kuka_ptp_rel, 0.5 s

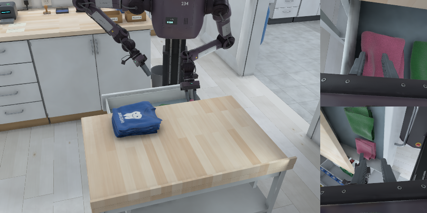R joints -10 96 -89 142 25 -5 -41, 134 -161 859, 32 60 -73, -79 -26 -56, 30. L joints -30 21 -60 109 70 -37 -165, 232 104 731, 54 15 -83, 31 -95 3, 34. Torso joints 763. Base. Camera 1731 -52 1713, -82 -2 -56, -3 100 2

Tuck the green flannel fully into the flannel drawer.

L: PTP_REL {A1 -0.90, A2 1.26, A3 -0.10, A4 2.34, A5 0.54, A6 -0.12, A7 -0.51}
L: GRIP(37.0)
